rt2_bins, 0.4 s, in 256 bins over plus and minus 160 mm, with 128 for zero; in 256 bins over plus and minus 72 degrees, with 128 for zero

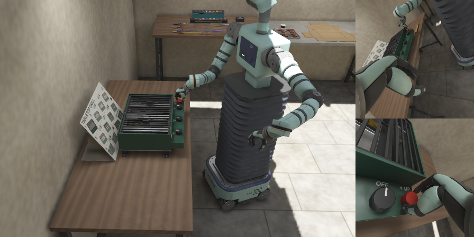R 462 -107 122, 0 0 -100, 52 -85 1, 17, tips 15 19 104, 13 59 106, 6 37 53. L 328 569 258, 0 0 -100, -34 94 0, 26, tips 13 -20 105, 18 -58 105, 4 -59 105. Base. Camera 1024 1418 1176, -27 -76 -59, -94 33 1

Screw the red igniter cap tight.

0 128 128 129 129 128 181 186 128 122 128 128 134 128 128 128 128 128 128 128 128 128 128 173 128 128 128 128 128 128 128 128 128 128 128 128
